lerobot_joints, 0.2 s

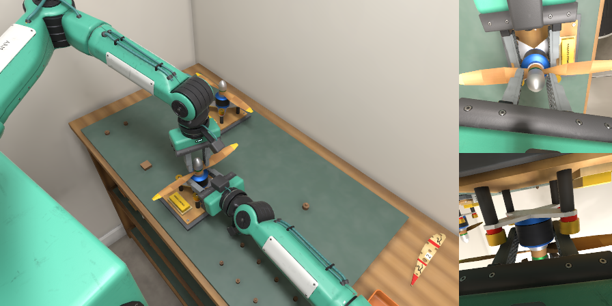R joints 51 38 -83 113 89 -9 145, 481 70 96, 17 96 -20, -98 18 0, 50. L joints 100 29 -105 116 94 -77 148, 481 71 147, 0 0 -100, -89 45 0, 35. Torso joints 680. Base. Camera 109 -305 769, 54 40 -74, 61 -79 1
{"right_j1.pos": 51.2, "right_j2.pos": 38.0, "right_j3.pos": -83.0, "right_j4.pos": 113.3, "right_j5.pos": 89.3, "right_j6.pos": -9.2, "right_j7.pos": 145.4, "right_grip.pos": 45, "left_j1.pos": 100.1, "left_j2.pos": 29.3, "left_j3.pos": -105.0, "left_j4.pos": 115.6, "left_j5.pos": 93.6, "left_j6.pos": -77.1, "left_j7.pos": 148.1, "left_grip.pos": 32, "t1.pos": 680.1, "forward.pos": 0.0, "left.pos": 0.0, "turn_left.pos": 0.0}

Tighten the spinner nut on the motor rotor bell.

{"right_j1.pos": 51.2, "right_j2.pos": 38.0, "right_j3.pos": -83.0, "right_j4.pos": 113.2, "right_j5.pos": 89.3, "right_j6.pos": -9.2, "right_j7.pos": 145.4, "right_grip.pos": 37, "left_j1.pos": 100.0, "left_j2.pos": 29.4, "left_j3.pos": -104.9, "left_j4.pos": 115.6, "left_j5.pos": 93.6, "left_j6.pos": -77.2, "left_j7.pos": 155.0, "left_grip.pos": 32, "t1.pos": 680.0, "forward.pos": 0.0, "left.pos": -0.1, "turn_left.pos": 0.0}
